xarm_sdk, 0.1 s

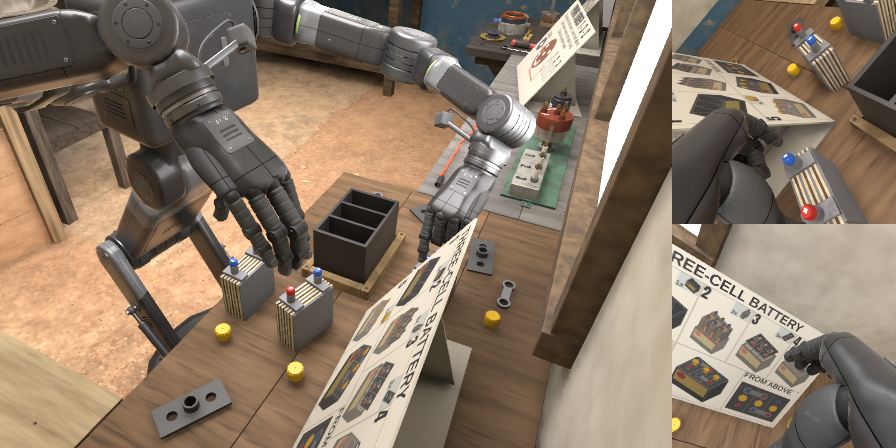R 472 -290 340, 0 0 -100, 100 0 0, 96, tips 15 -12 123, 21 106 124, 4 106 125, -13 107 122, -28 104 102. L 556 50 142, 0 0 -100, 16 99 0, 59, tips 15 4 124, 15 -97 126, 6 -44 74, -10 -40 66, -22 -39 60. Base. Camera 780 -587 671, -46 65 -61, 81 58 2
right.set_servo_cartesian([471.6, -290.3, 340.1, -179.9, -0.1, 90.0])
right.set_gripper_position(850)
right.move_thumb(14.9, -12.0, 123.1)
right.move_index(21.1, 105.6, 124.2)
right.move_middle(3.9, 106.3, 125.3)
right.move_ring(-12.6, 106.7, 121.6)
right.move_little(-28.2, 104.4, 102.2)
left.set_servo_cartesian([555.7, 50.4, 142.4, 180.0, -0.2, 170.6])
left.set_gripper_position(525)
left.move_thumb(15.2, 3.8, 124.3)
left.move_index(15.3, -97.0, 125.8)
left.move_middle(6.0, -44.0, 74.1)
left.move_ring(-9.7, -40.2, 66.3)
left.move_little(-21.7, -38.9, 59.9)
base.move(0.0, 0.0, 0.0)

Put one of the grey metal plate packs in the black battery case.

right.set_servo_cartesian([471.6, -290.3, 340.2, -179.8, -0.1, 90.0])
left.set_servo_cartesian([555.8, 50.4, 124.2, 180.0, -0.1, 170.6])
left.set_gripper_position(526)
left.move_thumb(15.3, 4.4, 124.6)
left.move_index(15.3, -97.2, 125.7)
left.move_middle(6.0, -44.0, 74.2)
left.move_ring(-10.2, -40.2, 66.1)
left.move_little(-21.3, -38.8, 59.4)
base.move(0.2, 0.0, 0.0)
